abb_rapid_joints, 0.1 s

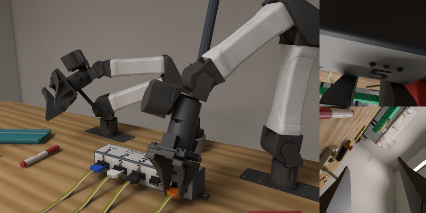R joints -50 -71 164 23 37 18, 266 -320 925, 96 10 -27, 9 78 62, 75. L joints 42 -6 133 32 110 45, 289 133 827, 48 4 -88, -11 99 -2, 31. Camera 763 440 1163, -78 -57 -25, -59 81 0
T_ROB_R: MoveAbsJ [-49.8,-70.8,164.4,23.0,37.1,18.4], vmax, fine, tool0;
T_ROB_R: g_MoveTo 75.0;
T_ROB_L: MoveAbsJ [42.2,-5.7,132.9,32.3,110.2,44.9], vmax, fine, tool0;
T_ROB_L: g_MoveTo 31.1;

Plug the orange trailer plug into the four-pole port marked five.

T_ROB_L: g_MoveTo 48.1;
